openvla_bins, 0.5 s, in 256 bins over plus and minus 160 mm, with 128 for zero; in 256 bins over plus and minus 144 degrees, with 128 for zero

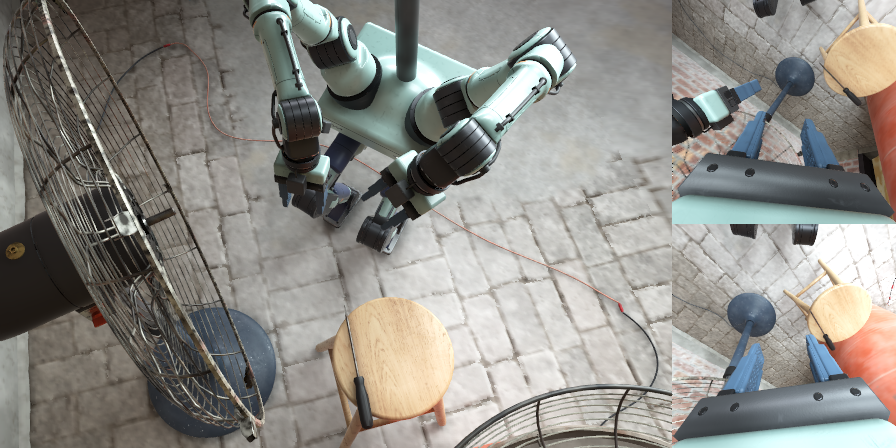R -64 -44 1096, -1 58 81, 97 21 -14, 60. L 77 -27 962, -48 36 80, 56 83 -4, 50. Camera 1775, 1 -42 -91

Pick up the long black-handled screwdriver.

157 209 156 123 124 122 163 134 107 123 120 118 140 137
